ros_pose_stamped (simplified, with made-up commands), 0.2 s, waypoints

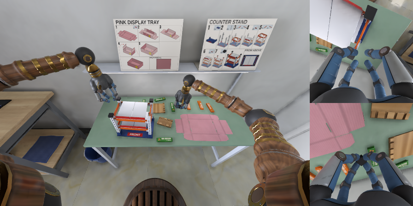R 739 -223 84, 9 4 -100, 88 47 9, 21, tips 0 -20 178, 20 0 179, 0 21 178, -21 0 178. L 634 300 283, 3 -12 -99, -91 41 -8, 35, tips 0 27 179, 28 0 179, 0 -27 178, -28 0 179. Base. Head 0 46. Camera 119 -1 765, 69 0 -72, 0 -100 0
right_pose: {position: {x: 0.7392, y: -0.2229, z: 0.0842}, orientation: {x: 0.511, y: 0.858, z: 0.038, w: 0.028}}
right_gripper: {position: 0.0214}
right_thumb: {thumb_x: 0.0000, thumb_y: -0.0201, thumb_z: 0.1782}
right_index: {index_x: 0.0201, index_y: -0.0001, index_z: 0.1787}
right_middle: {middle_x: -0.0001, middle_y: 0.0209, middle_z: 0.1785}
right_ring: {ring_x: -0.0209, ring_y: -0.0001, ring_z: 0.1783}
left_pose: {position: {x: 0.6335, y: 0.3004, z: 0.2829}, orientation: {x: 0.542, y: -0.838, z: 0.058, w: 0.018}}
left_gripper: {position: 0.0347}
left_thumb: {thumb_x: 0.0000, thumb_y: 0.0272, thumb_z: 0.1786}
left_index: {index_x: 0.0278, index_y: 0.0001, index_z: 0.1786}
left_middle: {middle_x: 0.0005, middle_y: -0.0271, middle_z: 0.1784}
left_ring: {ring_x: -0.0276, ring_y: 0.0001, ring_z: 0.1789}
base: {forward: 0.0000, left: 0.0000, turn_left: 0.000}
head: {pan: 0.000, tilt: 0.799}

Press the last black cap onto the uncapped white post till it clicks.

right_pose: {position: {x: 0.7037, y: -0.1846, z: 0.1214}, orientation: {x: 0.445, y: 0.895, z: 0.034, w: 0.021}}
right_gripper: {position: 0.0069}
right_thumb: {thumb_x: 0.0000, thumb_y: -0.0082, thumb_z: 0.1718}
right_index: {index_x: 0.0022, index_y: 0.0000, index_z: 0.1687}
right_middle: {middle_x: -0.0002, middle_y: 0.0039, middle_z: 0.1695}
right_ring: {ring_x: -0.0041, ring_y: -0.0001, ring_z: 0.1690}
left_pose: {position: {x: 0.6010, y: 0.3482, z: 0.2632}, orientation: {x: 0.478, y: -0.877, z: 0.046, w: 0.014}}
left_gripper: {position: 0.0348}
left_thumb: {thumb_x: 0.0000, thumb_y: 0.0266, thumb_z: 0.1786}
left_index: {index_x: 0.0275, index_y: 0.0006, index_z: 0.1790}
left_middle: {middle_x: 0.0005, middle_y: -0.0269, middle_z: 0.1787}
left_ring: {ring_x: -0.0275, ring_y: 0.0003, ring_z: 0.1790}
base: {forward: -0.0001, left: 0.0001, turn_left: 0.000}
